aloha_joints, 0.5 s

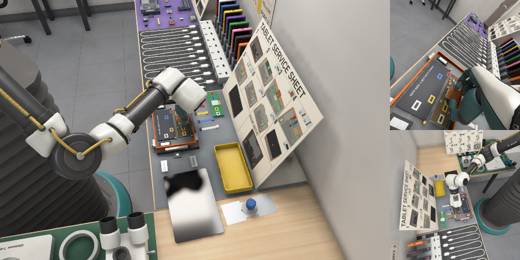R joints 2 42 96 70 -70 -51, 415 -371 798, 0 0 -100, 63 78 0, 14, tips 17 26 107, 17 66 108, 6 44 65, -10 41 58, -22 41 53. Torso joints 372. Base. Camera -60 -851 1541, 48 43 -77, 65 -76 -2
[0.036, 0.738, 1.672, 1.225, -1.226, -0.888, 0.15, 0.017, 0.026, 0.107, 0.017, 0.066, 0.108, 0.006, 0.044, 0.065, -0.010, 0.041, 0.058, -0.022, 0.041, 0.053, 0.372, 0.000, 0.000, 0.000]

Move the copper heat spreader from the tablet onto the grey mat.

[0.036, 0.751, 1.687, 1.234, -1.230, -0.873, 0.00, 0.017, 0.030, 0.105, 0.018, 0.060, 0.106, 0.006, 0.045, 0.064, -0.010, 0.041, 0.058, -0.021, 0.041, 0.052, 0.372, 0.000, 0.000, 0.000]
